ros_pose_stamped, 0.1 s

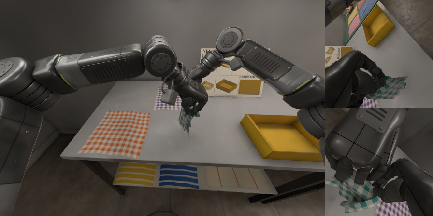R 533 -76 1008, 0 0 -100, -6 100 0, 0, tips 15 42 124, 22 51 126, 7 52 126, -13 47 122, -28 49 109. L 453 -77 1008, 20 1 -98, -6 100 0, 0, tips 16 -40 125, 21 -54 126, 8 -51 127, -13 -47 122, -28 -49 109. Base. Head 3 32. Camera 165 4 1275, 75 4 -66, 5 -100 -1
right_pose: {position: {x: 0.5332, y: -0.0756, z: 1.0081}, orientation: {x: -0.028, y: 1.000, z: 0.002, w: 0.001}}
right_gripper: {position: 0.0000}
right_thumb: {thumb_x: 0.0151, thumb_y: 0.0420, thumb_z: 0.1240}
right_index: {index_x: 0.0218, index_y: 0.0512, index_z: 0.1259}
right_middle: {middle_x: 0.0067, middle_y: 0.0522, middle_z: 0.1258}
right_ring: {ring_x: -0.0126, ring_y: 0.0467, ring_z: 0.1218}
right_little: {little_x: -0.0277, little_y: 0.0492, little_z: 0.1093}
left_pose: {position: {x: 0.4531, y: -0.0775, z: 1.0080}, orientation: {x: -0.028, y: 0.994, z: 0.004, w: 0.101}}
left_gripper: {position: 0.0000}
left_thumb: {thumb_x: 0.0160, thumb_y: -0.0404, thumb_z: 0.1248}
left_index: {index_x: 0.0208, index_y: -0.0541, index_z: 0.1261}
left_middle: {middle_x: 0.0084, middle_y: -0.0515, middle_z: 0.1269}
left_ring: {ring_x: -0.0127, ring_y: -0.0468, ring_z: 0.1215}
left_little: {little_x: -0.0276, little_y: -0.0489, little_z: 0.1093}
base: {forward: 0.0000, left: 0.0000, turn_left: 0.000}
head: {pan: 0.053, tilt: 0.559}

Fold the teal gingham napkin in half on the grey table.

right_pose: {position: {x: 0.5333, y: -0.0756, z: 1.0081}, orientation: {x: -0.028, y: 1.000, z: 0.002, w: 0.001}}
right_thumb: {thumb_x: 0.0203, thumb_y: 0.0770, thumb_z: 0.1041}
right_index: {index_x: 0.0186, index_y: 0.0270, index_z: 0.1139}
right_middle: {middle_x: 0.0052, middle_y: 0.0402, middle_z: 0.1195}
right_ring: {ring_x: -0.0126, ring_y: 0.0466, ring_z: 0.1218}
right_little: {little_x: -0.0276, little_y: 0.0496, little_z: 0.1093}
left_pose: {position: {x: 0.4532, y: -0.0775, z: 1.0079}, orientation: {x: -0.028, y: 0.994, z: 0.004, w: 0.101}}
left_thumb: {thumb_x: 0.0206, thumb_y: -0.0796, thumb_z: 0.1032}
left_index: {index_x: 0.0193, index_y: -0.0313, index_z: 0.1151}
left_middle: {middle_x: 0.0046, middle_y: -0.0374, middle_z: 0.1191}
left_ring: {ring_x: -0.0126, ring_y: -0.0470, ring_z: 0.1211}
left_little: {little_x: -0.0270, little_y: -0.0492, little_z: 0.1092}
base: {forward: -0.0001, left: 0.0000, turn_left: 0.000}
